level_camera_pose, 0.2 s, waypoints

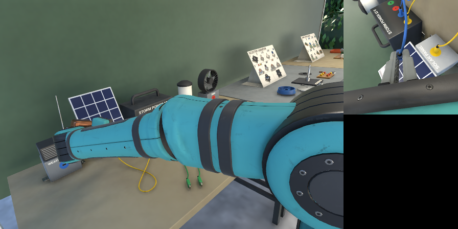R -239 333 680, 21 32 92, -26 93 -26, 9. Camera 500, -4 39 92, 100 9 0
R440583420521532592474593474009

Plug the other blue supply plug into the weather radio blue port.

R428585408513527596486596475000
